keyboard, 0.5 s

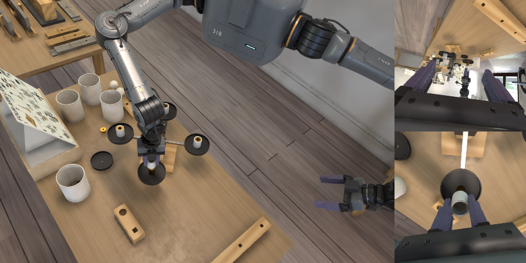R -62 912 578, 0 100 1, 99 0 17, 33. L 518 796 430, -71 62 34, -43 0 -90, 94. Base. Camera 1145, 10 77 63, 99 -12 0

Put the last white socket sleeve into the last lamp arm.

R> d2 f14 s1 x33
